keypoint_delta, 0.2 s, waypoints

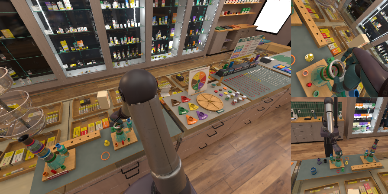R -195 680 476, 1 100 0, -81 1 59, 32, tips 15 15 110, 16 78 110, 6 45 63, -10 43 56, -22 41 51. Base. Camera 866, 0 66 75, 100 0 0

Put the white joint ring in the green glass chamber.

R500502500487500510510499491t500504499i501496499m500500501r500500501l501500501 B500499500
